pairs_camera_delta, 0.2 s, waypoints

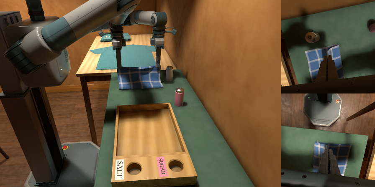R -125 -162 1158, 2 86 50, -3 -50 86, 2. L 103 -170 1160, 2 86 51, 4 51 -86, 2. Base. Camera 556, -2 -87 -49

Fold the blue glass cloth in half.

R: position x=-3 y=+5 z=+61 rotation rx=+0.7 ry=+0.1 rz=-0.2 grip=-2 | L: position x=-3 y=+5 z=+61 rotation rx=+0.4 ry=+0.0 rz=-0.1 grip=-2 | base forward=+0 left=+0 turn_left=-0.1
